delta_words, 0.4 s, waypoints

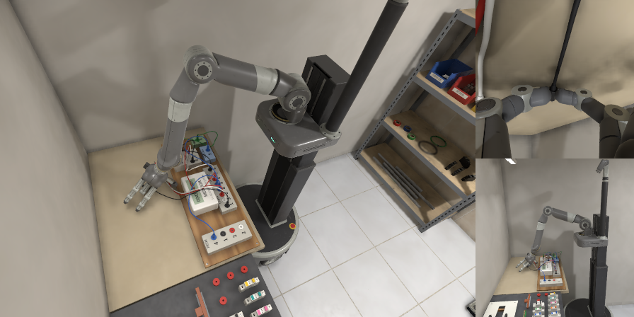R -319 1083 690, -49 87 1, -29 -16 -94, 5, tips 0 -17 158, 30 119 162, 0 11 160, -30 119 162. Base. Camera 1952, 8 76 64, 99 -11 0

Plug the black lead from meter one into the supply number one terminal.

R right 0 tipaway 0 close 4t500504498i500487509m500493497r500488509 B500500500
